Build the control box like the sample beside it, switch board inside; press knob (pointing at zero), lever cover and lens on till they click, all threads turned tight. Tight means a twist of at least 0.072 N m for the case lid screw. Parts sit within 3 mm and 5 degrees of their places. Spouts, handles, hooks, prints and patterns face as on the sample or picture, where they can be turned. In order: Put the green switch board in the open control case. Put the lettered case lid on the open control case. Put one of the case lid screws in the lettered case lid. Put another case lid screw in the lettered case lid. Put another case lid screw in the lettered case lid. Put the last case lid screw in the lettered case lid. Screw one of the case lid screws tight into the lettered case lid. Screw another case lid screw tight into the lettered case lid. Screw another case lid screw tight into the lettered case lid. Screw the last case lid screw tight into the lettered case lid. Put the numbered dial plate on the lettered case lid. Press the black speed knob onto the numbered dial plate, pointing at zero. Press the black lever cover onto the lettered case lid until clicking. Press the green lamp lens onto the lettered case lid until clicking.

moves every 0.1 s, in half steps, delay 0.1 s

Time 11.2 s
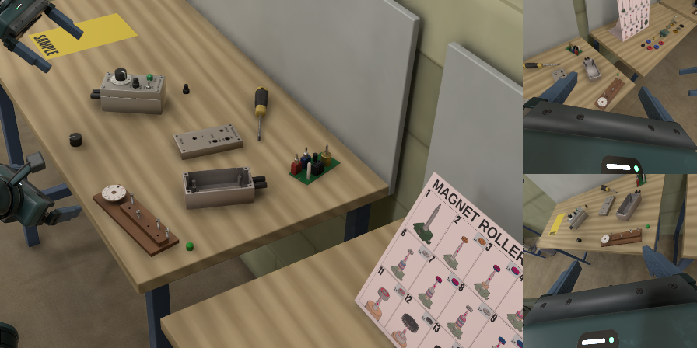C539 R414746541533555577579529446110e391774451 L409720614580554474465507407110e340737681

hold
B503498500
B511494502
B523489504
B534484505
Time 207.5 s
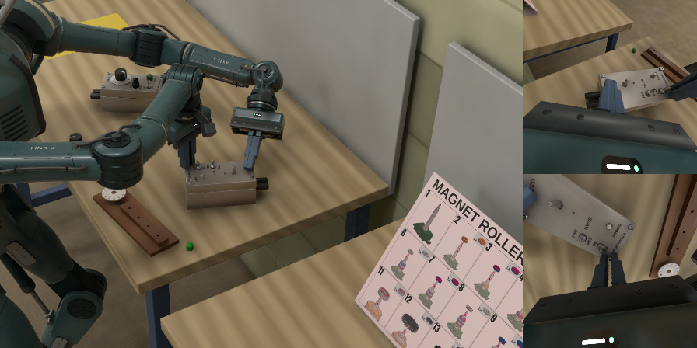C539 R466794620500600500429500430008e442735549 L498792616482554418402501522000e438761690

R501502502498612501500
R503502501500606500506e499510498
R503502501500566500500
R502502499500524500500
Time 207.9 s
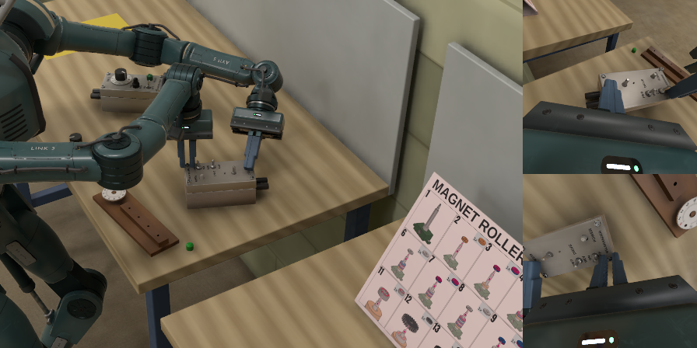C539 R466794620500600500400500502014e442737550 L498792616482554418402501522000e438761690

hold
hold
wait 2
R502502499500454500500
R502502499500408500500
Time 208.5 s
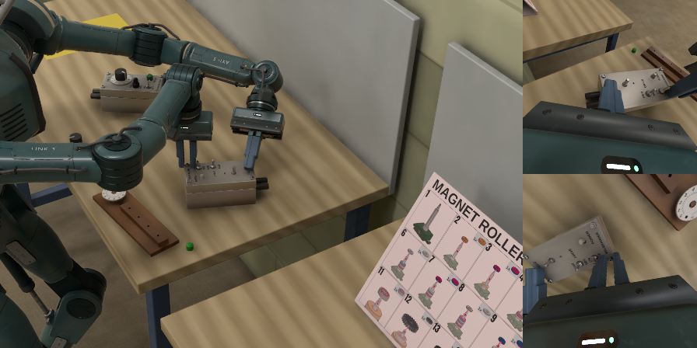C539 R466794620500600500400500500014e442737549 L498792616482554418402501522000e438761690

R503502501500390500500
R503500501498388501500
R501500502499388503500
R500502500501388502500
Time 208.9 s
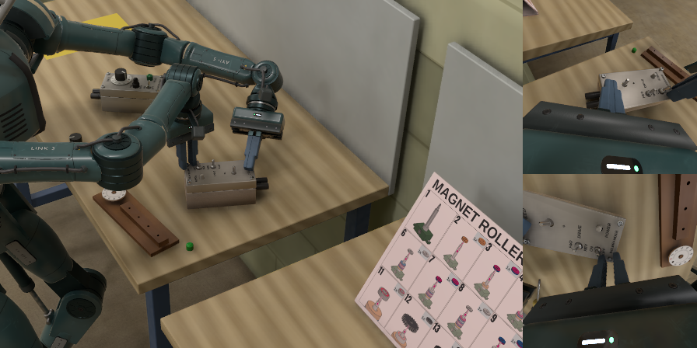C539 R466794620500600499424500435014e442736550 L498792616482554418402501522000e438761690

R502502499501388502500
R502502499500386500500
R503500501500388500500
R503502501501388502500
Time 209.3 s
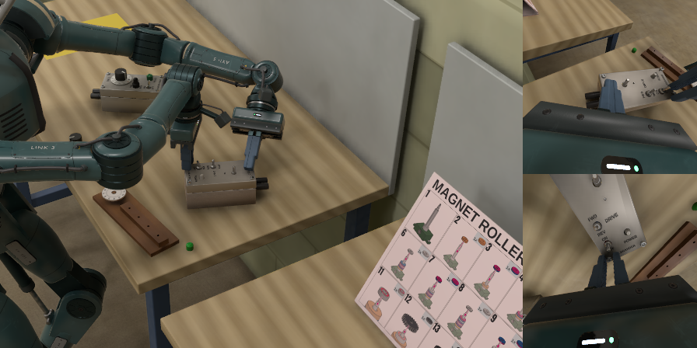C539 R466795620500600499498499400014e442736550 L498792616482554418402501522000e438761690

R501502502501388502500
R500502500501388502500
R500500500500388500500
R502500499502388499500
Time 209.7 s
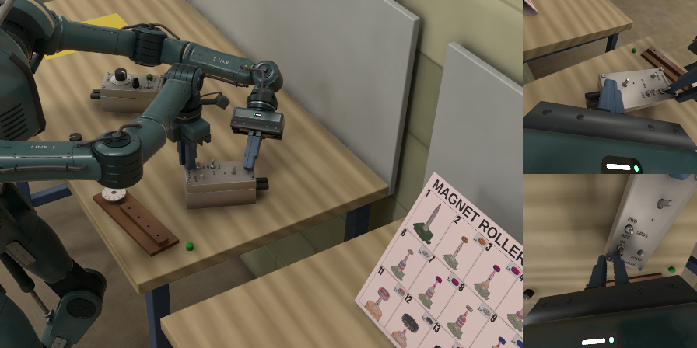C539 R466795620500600499572500431014e442736550 L498792616482554418402501522000e438761690

R503502501501388502500
R503502501501388502500
R503502501501388502500
R502502499501388502500
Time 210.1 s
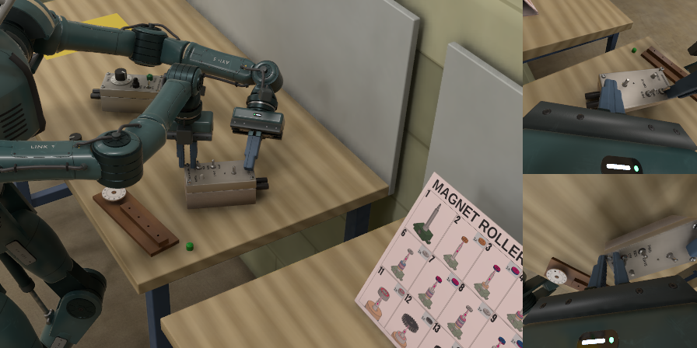C539 R466795620500600499600500507014e442735550 L498792616482554418402501522000e438761690

R502500499500388500500
R501500502500386500500
R501502502501388502500
R503502501501388502500
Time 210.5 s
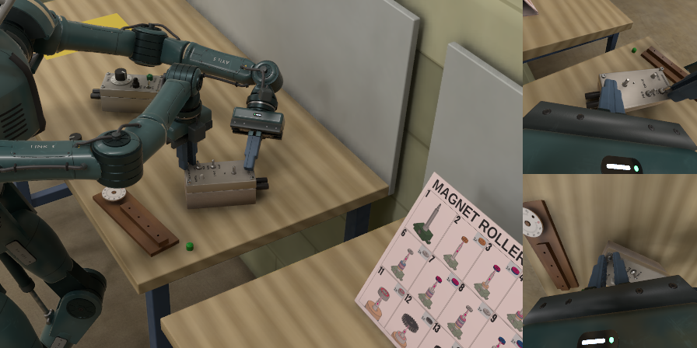C539 R466794620500600499553500585014e442735550 L498792616482554418402501522000e438761690

R502502499501388502500
R502500499500388500500
R500500500500388500500
R503502501500388500500
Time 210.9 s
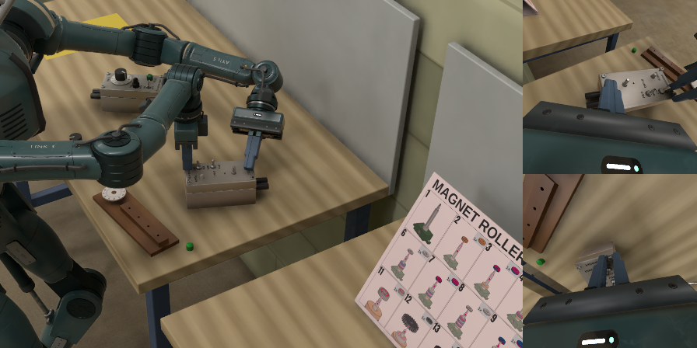C539 R466794620500600500473501596014e442735550 L498792616482554418402501522000e438761690

R503502501501388502500
R503502501501396502500
R500500500500434500500
R500500500500476500500
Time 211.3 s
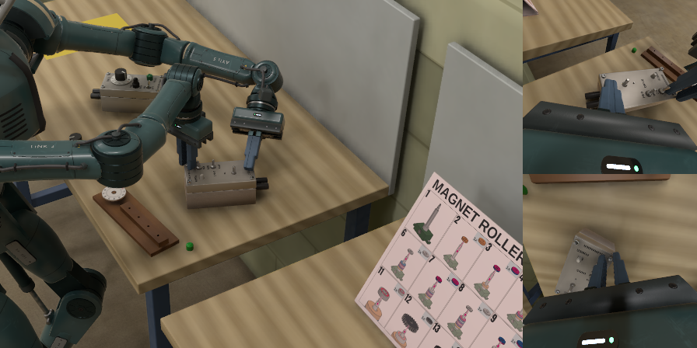C539 R466795620500600500414500551014e442735550 L498792616482554418402501522000e438761690

hold
R503502501500500500496
hold
R503502501498500501497
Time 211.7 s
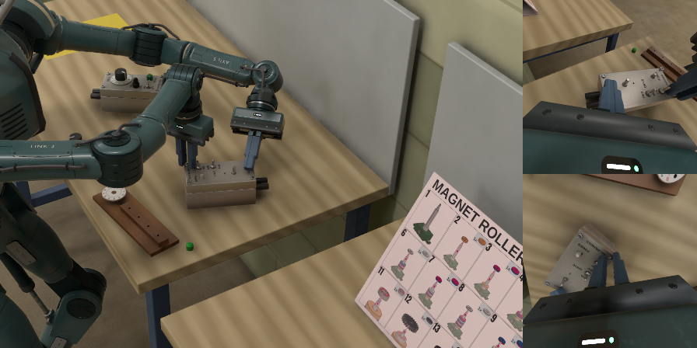C539 R466794620500600500411500547010e442735550 L498792616482554418402501522000e438761690

hold
hold
hold
R502502499500546500500
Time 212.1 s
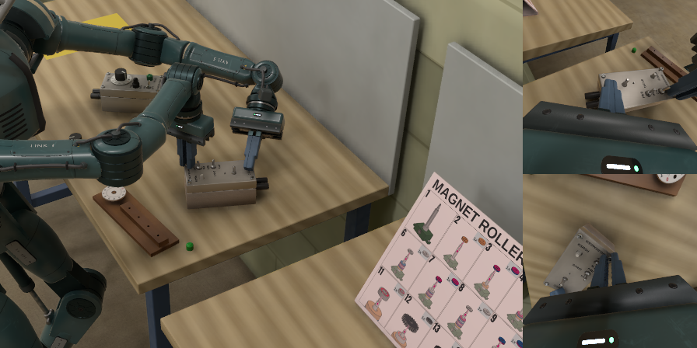C539 R466794621500600499411500546008e442735550 L498792616482554418402501522000e438761690

R502502499500594500500
R502502499499612498500
R503502501499612498500
R503502501500612500500
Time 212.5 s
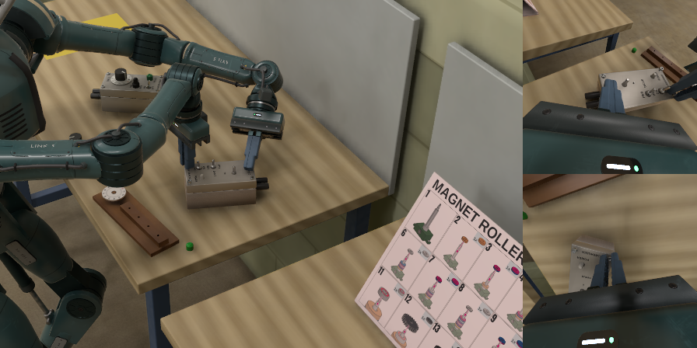C539 R466794621500600499457501590008e442735550 L498792616482554418402501522000e438761690

R503502501500612500500
R502502499499612498500
R502502499499612498500
R502502499500612500500
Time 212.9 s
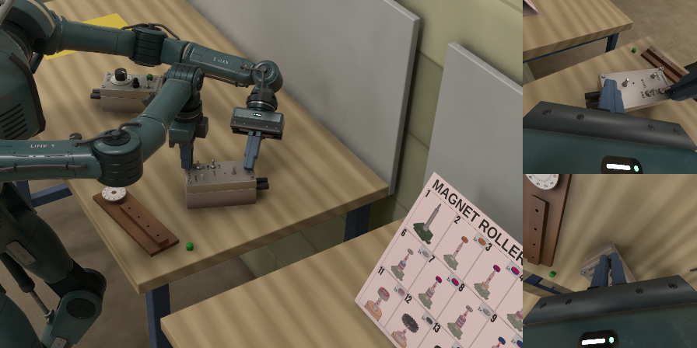C539 R466794621500600499528501596008e442735550 L498792616482554418402501522000e438761690

R502502499500612500500
R502502499500612500500
R502502499500612500500
R503502501500614500500
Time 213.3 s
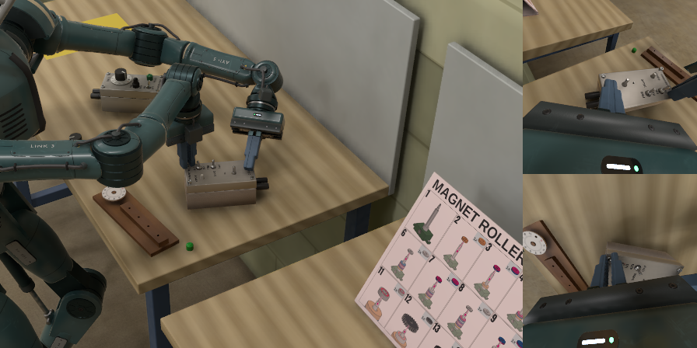C539 R466794621500600500590500544008e442735550 L498792616482554418402501522000e438761690

R503502501497612499500
R503502501497612499500
R502502499500612500500
R502502499500612500500e500506496
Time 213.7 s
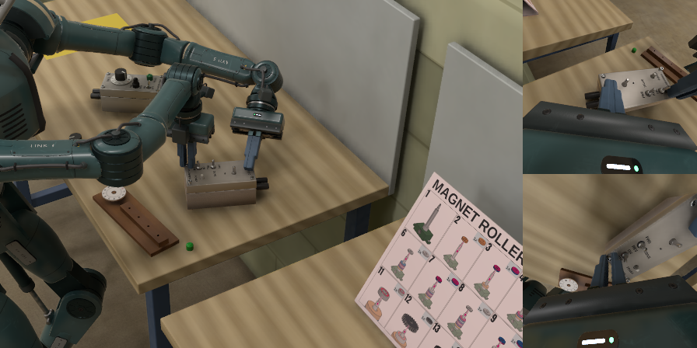C539 R466794620500600499593500462008e442735550 L498792616482554418402501522000e438761690

R502502499500612500500
R501502502499612498500
R501502502499612498500
R501502502500612500500
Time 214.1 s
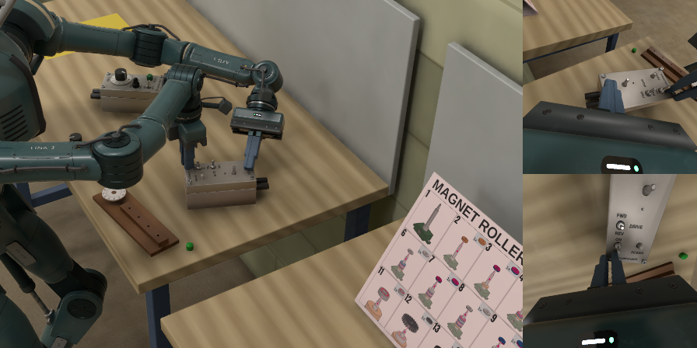C539 R466795620500600500534500406008e442735550 L498792616482554418402501522000e438761690

R501502502500612500500
R501502502500612500500
R503502501500612500500
R503502501500614500500
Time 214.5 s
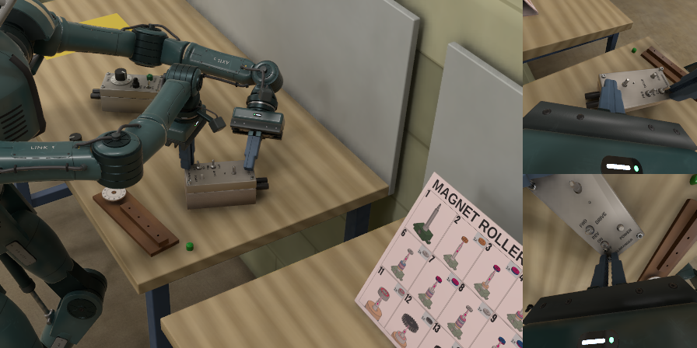C539 R466795620501600500445500417008e442735550 L498792616482554418402501522000e438761690

R502502499500612500500e500512500
R502502499500612500500
R503502501500606500505
R503502501498566501500
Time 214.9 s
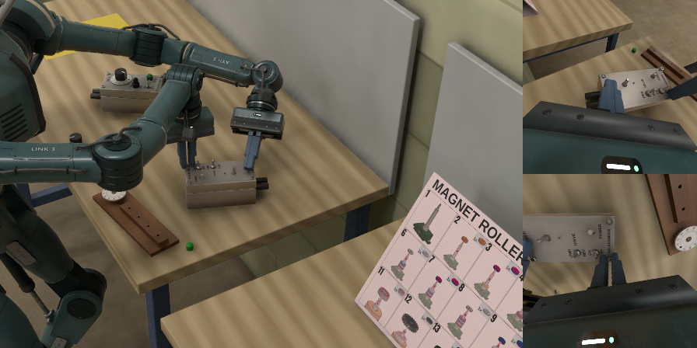C539 R466795620500600500401500484009e442737550 L498792616482554418402501522000e438761690

R502502499498524501500
R500502500500504500500
hold
hold
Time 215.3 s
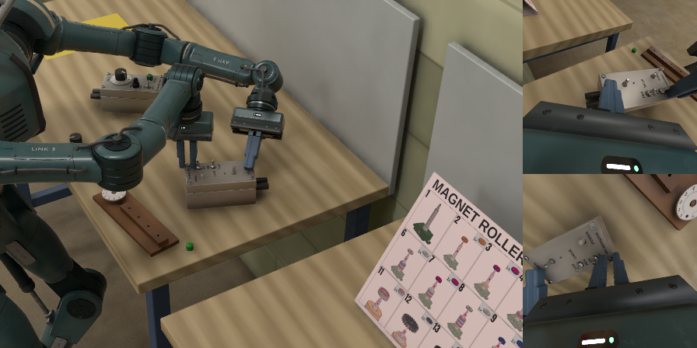C539 R466795620500600499400500504013e442737550 L498792616482554418402501522000e438761690

hold
R503500501501454502500
R503500501501406502500
R503500501500388500500
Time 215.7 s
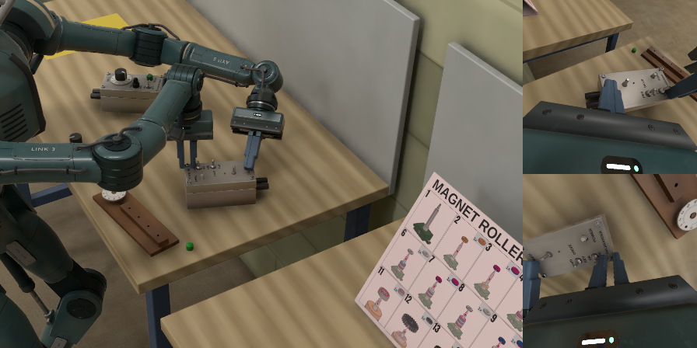C539 R466795620500600500402500481013e442737550 L498792616482554418402501522000e438761690

R500502500500388500500
R500502500500388500500
R502502499501388502500
R502500499501388502500
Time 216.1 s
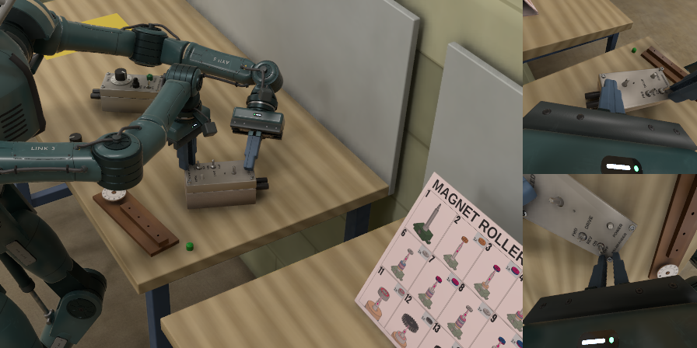C539 R466795621500600500457500410013e442736550 L498792616482554418402501522000e438761690

R502500499500388500500
R503502501500388500500
R503502501500388500500
R503502501501388502500
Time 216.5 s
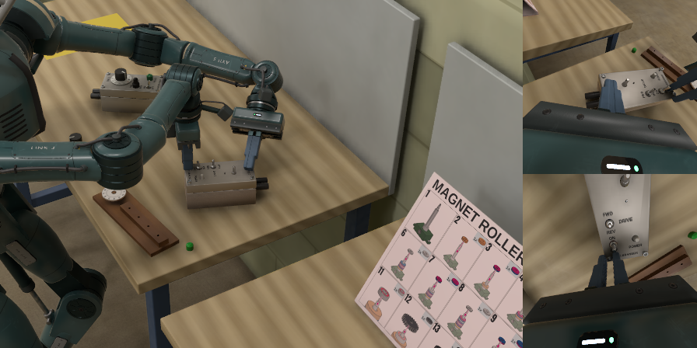C539 R466795621500600499528499404013e442736550 L498792616482554418402501522000e438761690

R502502499501388502500
R500502500501388502500
R500500500500388500500
R503500501500388500500
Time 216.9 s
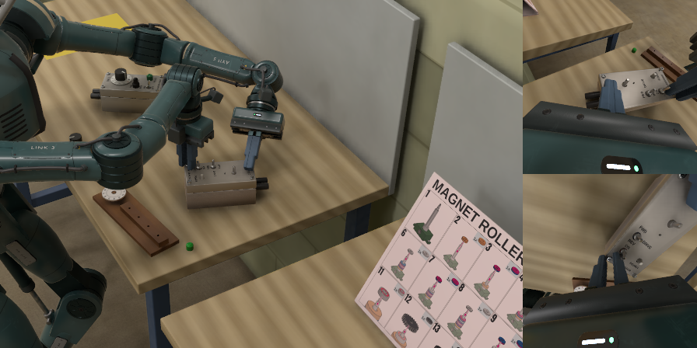C539 R466795620500600500590500456013e442736550 L498792616482554418402501522000e438761690

R503502501501386502500
R503502501501388502500
R500502500501388502500
R500500500500388500500
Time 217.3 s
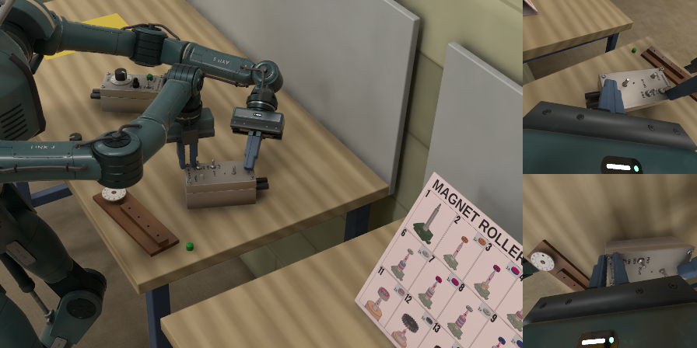C539 R466795620500600499589500547013e442736550 L498792616482554418402501522000e438761690

R503500501500388500500
R503502501501388502500
R502502499501388502500
R502502499501388502500
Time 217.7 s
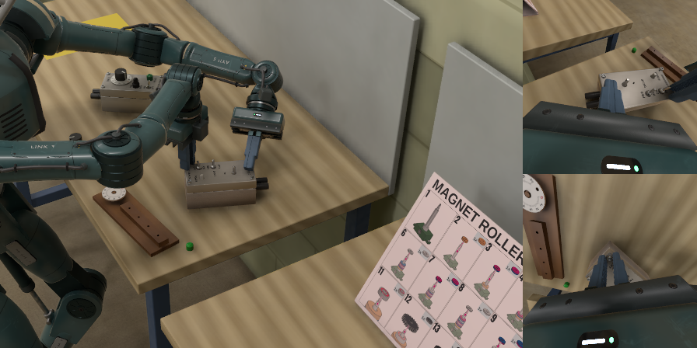C539 R466795621500600499535501594013e442735550 L498792616482554418402501522000e438761690

R503500501500388500500
R501500502500386500500
R501500502501386502500
R502502499501388502500
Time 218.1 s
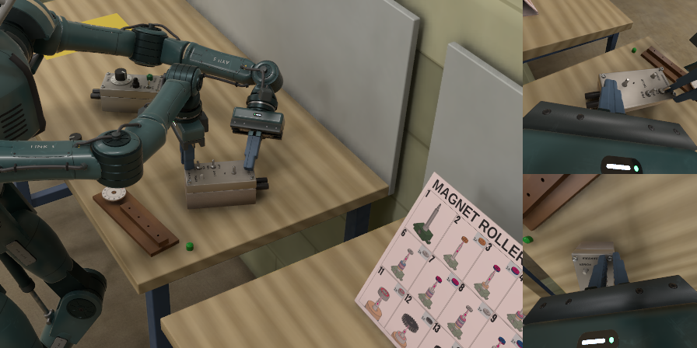C539 R466795621500600500445500583013e442735550 L498792616482554418402501522000e438761690

R502502499500396500500
R500502500500434500500
hold
R503502501500496500500
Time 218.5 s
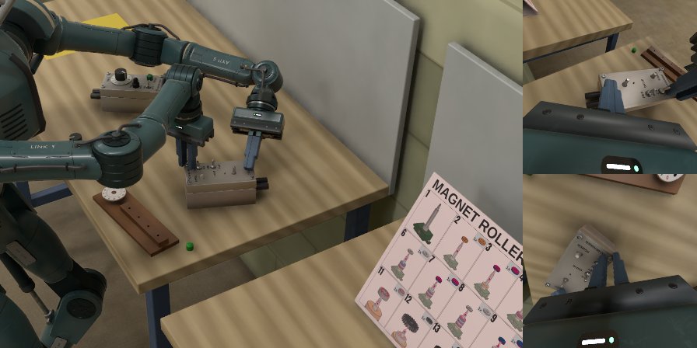C539 R466795620500600500412500547013e442735550 L498792616482554418402501522000e438761690

R503502501500500500487
hold
hold
hold
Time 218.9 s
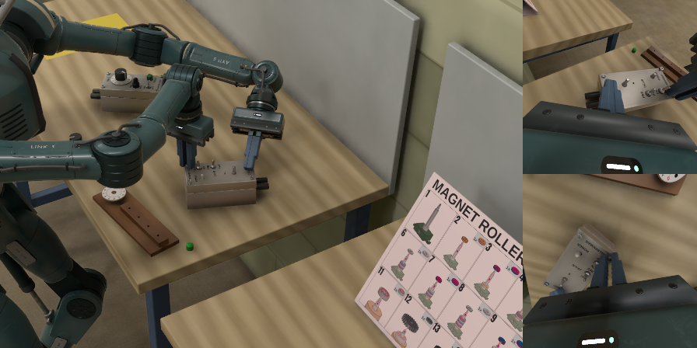C539 R466795621500600500412500547008e442735550 L498792616482554418402501522000e438761690

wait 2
R502500499500546500500
R502500499500592500500
R502500499500610500500
R503500501498610501500
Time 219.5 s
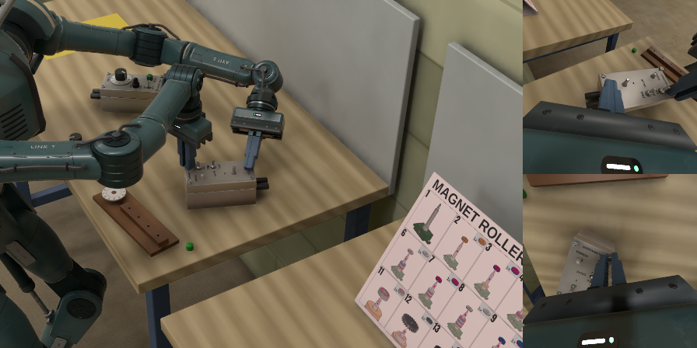C539 R466795620500600500439500579008e442735550 L498792616482554418402501522000e438761690

R503500501498610501500
R503500501499612498500
R502500499499612498500
R502500499499612498500
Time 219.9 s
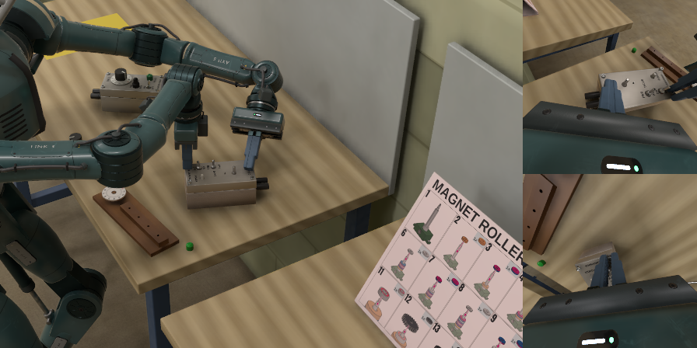C539 R466795621500600499507501600008e442735550 L498792616482554418402501522000e438761690

R502500499500612500500
R503500501500610500500
R503500501500610500500
R503500501499612498500
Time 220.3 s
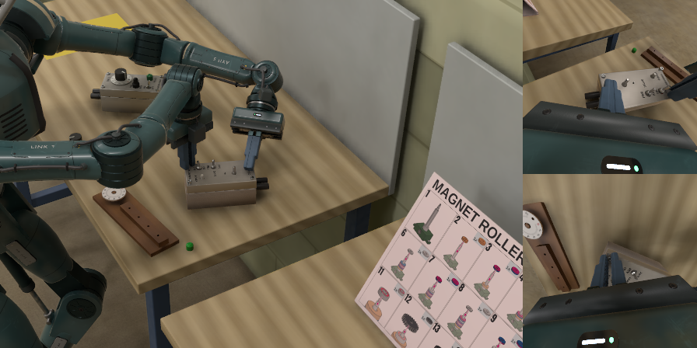C539 R466795620500600500584500554008e442735550 L498792616482554418402501522000e438761690

R502500499499612498500
R502500499499612498500
R502500499500612500500
R503500501500612500500
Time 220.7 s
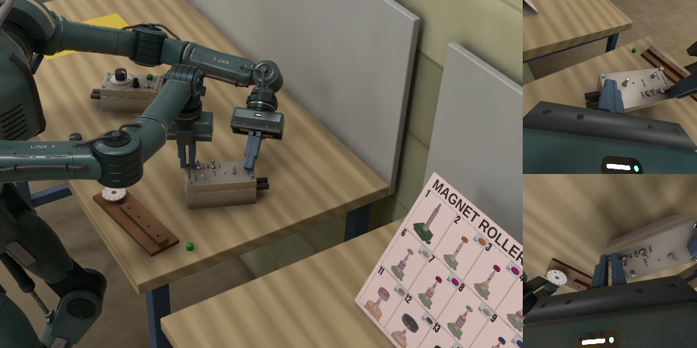C539 R466795620500600500599500485008e442735550 L498792616482554418402501522000e438761690

R503500501500612500500
R503500501497610499500
R502500499497610499500
R502500499499612498500
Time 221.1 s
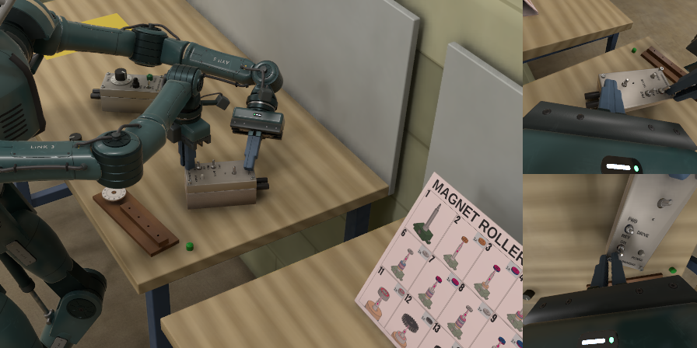C539 R466795620500600499548499412008e442735550 L498792616482554418402501522000e438761690

R502500499500612500500
R501500502500612500500e499510498
R501500502500612500500
R502500499497612499500
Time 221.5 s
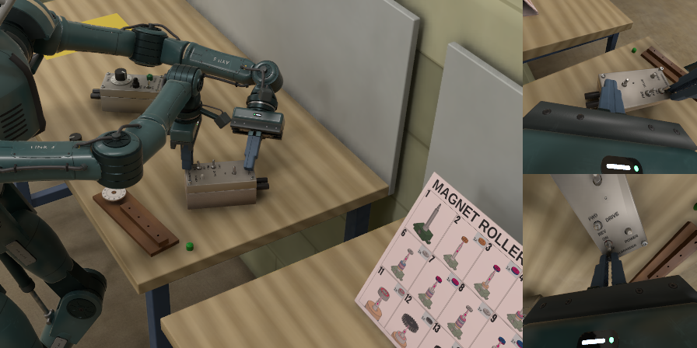C539 R466795621500600500477500403008e442736550 L498792616482554418402501522000e438761690

R502500499498612501500
R502502499500604500500
R502502499500570500500
R500502500498532501500
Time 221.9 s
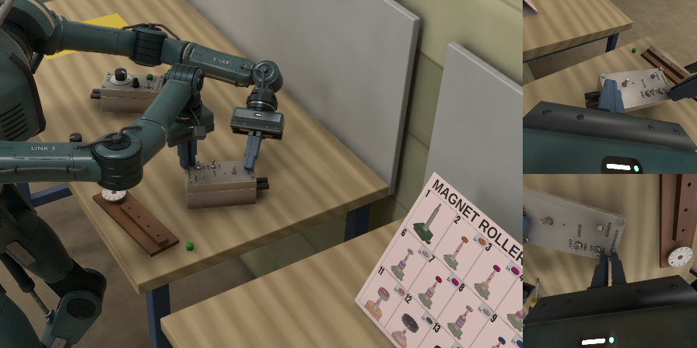C539 R466795621500600500411500454007e442737549 L498792616482554418402501522000e438761690

R500502500498510501500
hold
hold
R501502502500500500510
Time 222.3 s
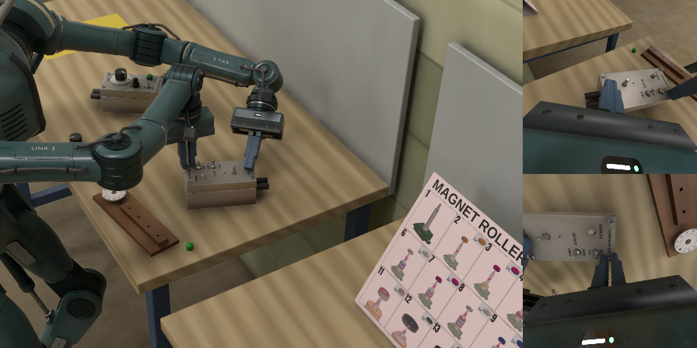C539 R466795620500600499408500462007e442737550 L498792616482554418402501522000e438761690

R501502502500500500508
hold
R502500499
hold
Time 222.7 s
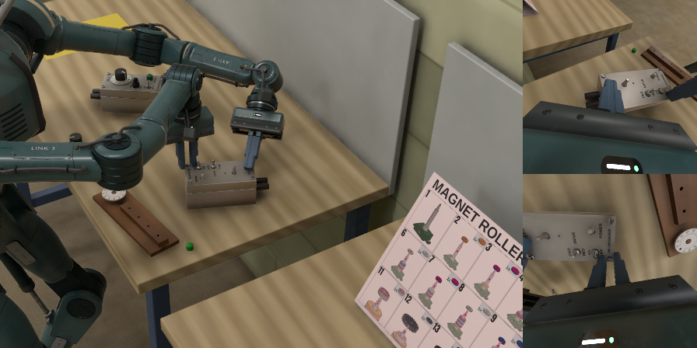C539 R466795621501600499408500462015e442737550 L498792616482554418402501522000e438761690

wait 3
R503498501
R503496501
R502494499
R500494500
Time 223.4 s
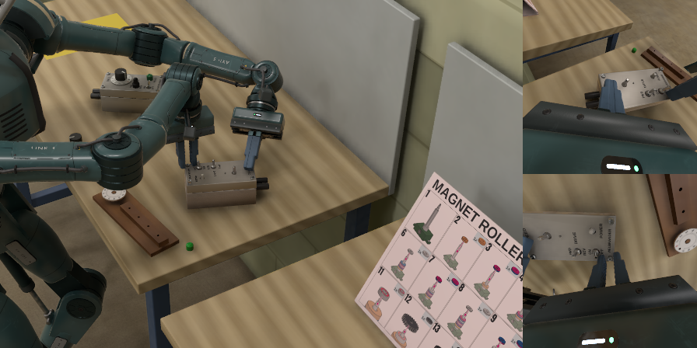C539 R466794621501600499408500462015e442736550 L498792616482554418402501522000e438761690

R501492502
R503494501
R503498501501492502500
R502500499501454502500
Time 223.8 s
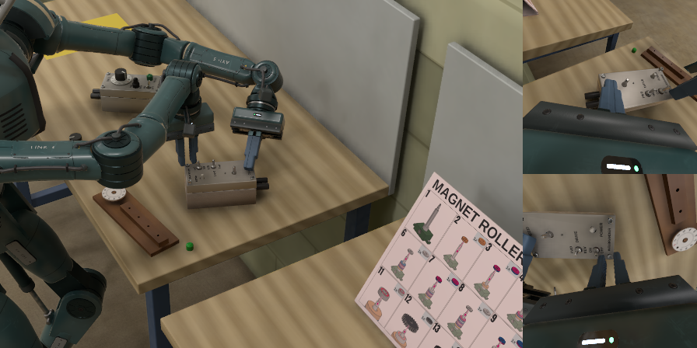C539 R466792621501600499408500462015e442735550 L498792616482554418402501522000e438761690

R502502499500412500500
R502502499500392500500
R501502502500388500500
R501500502501388502500
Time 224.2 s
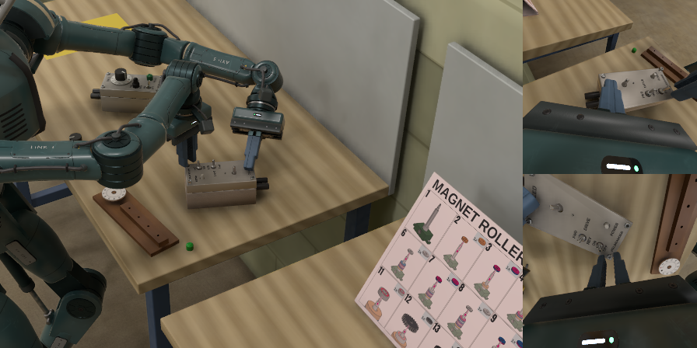C539 R466792620500600500441500420015e442735549 L498792616482554418402501522000e438761690

R503500501501388502500
R502502499500388500500
R500502500500388500500
R503500501500388500500
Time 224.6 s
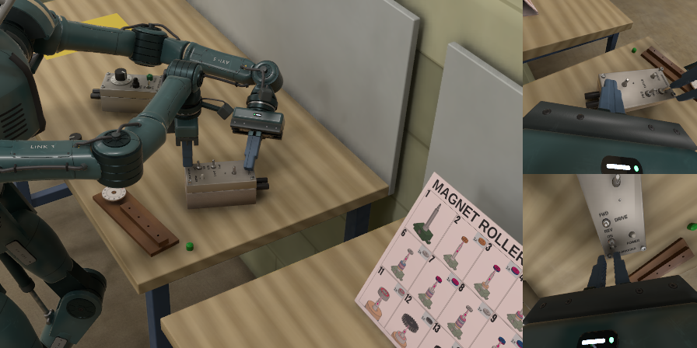C539 R466792620500600500519500402015e442735550 L498792616482554418402501522000e438761690

R503500501501388502500
R502502499501388502500
R502502499500388500500
R502502499500388500500
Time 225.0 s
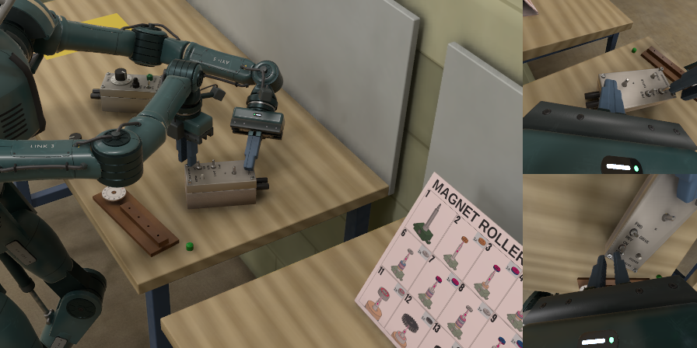C539 R466792620500600500585500448015e442735550 L498792616482554418402501522000e438761690

R501502502501386502500
R501502502501388502500
R503500501500388500500
R502500499500388500500
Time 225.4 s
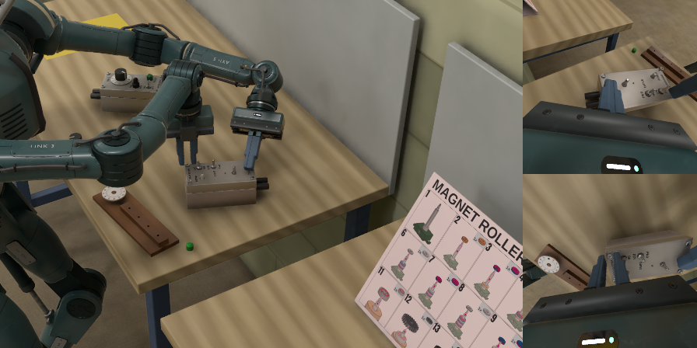C539 R466792621500600500596500528015e442734550 L498792616482554418402501522000e438761690

R502500499501394502500
R502494499501432502500
R503488496500472500500
R503482485500490500500
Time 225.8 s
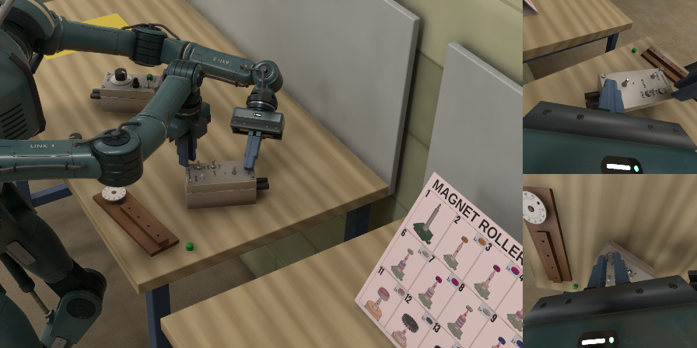C539 R466791620500600500553500585015e442734549 L498792616482554418402501522000e438761690

R505480472500492500500
R509486458500490500500
R509496451498488501500
R509508454499488503500
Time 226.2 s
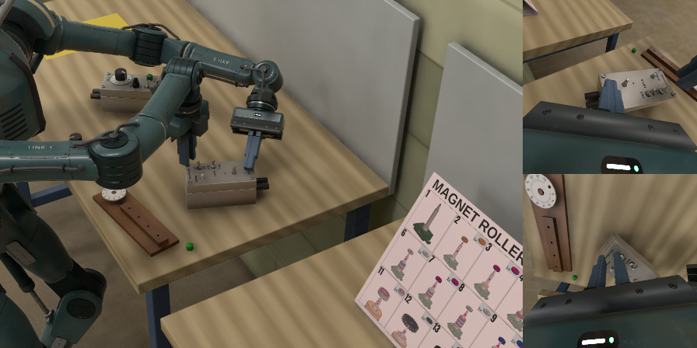C539 R467788615501600500548500588015e442732544 L498792616482554418402501522000e438761690

R507516459501490502500
R506518474500494500500
R504514486
R503508496500498500500
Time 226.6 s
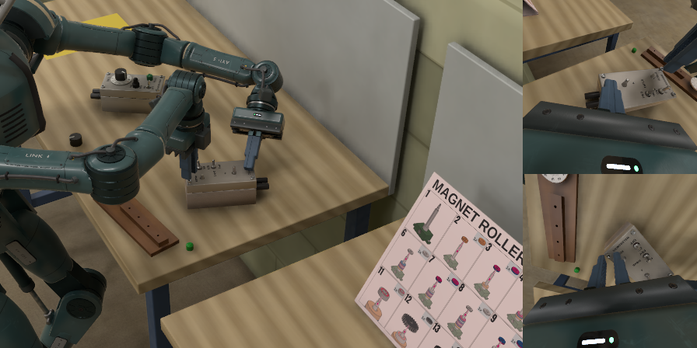C539 R468790606500600500541500591015e442733536 L498792616482554418402501522000e438761690

hold
hold
hold
R501504502
R500506500
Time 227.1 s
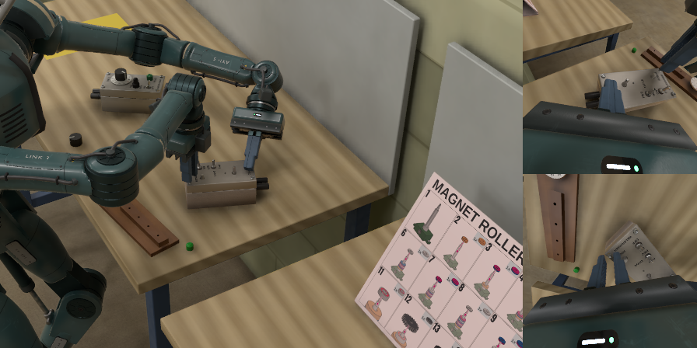C539 R468791606500600500541500591015e442734536 L498792616482554418402501522000e438761690

R502510499
R503512501
R501512502
R500508500
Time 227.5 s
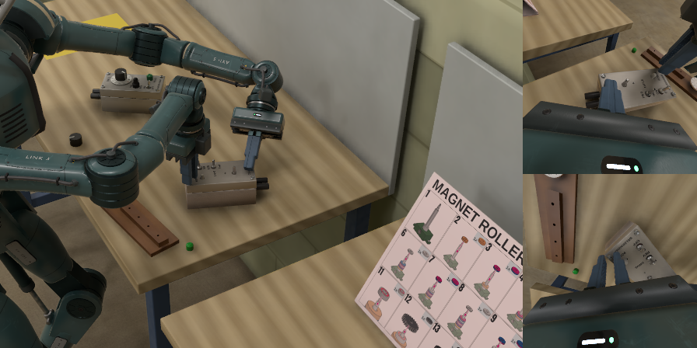C539 R468793606500600500541500591015e442734536 L498792616482554418402501522000e438761690

R502506499
hold
hold
R501502502500500500495
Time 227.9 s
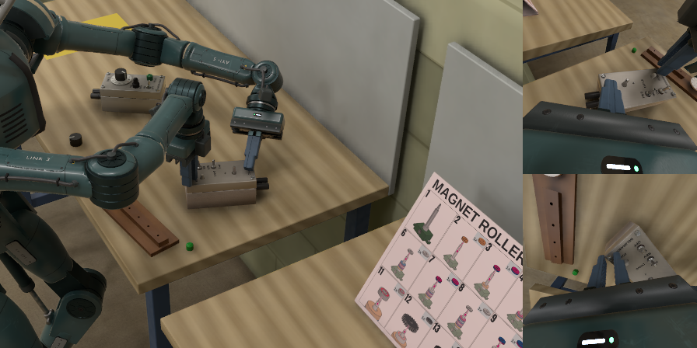C539 R468794606500600500541500591015e442735536 L498792616482554418402501522000e438761690

hold
R502502499500500500497
hold
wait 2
R503502501500544500497
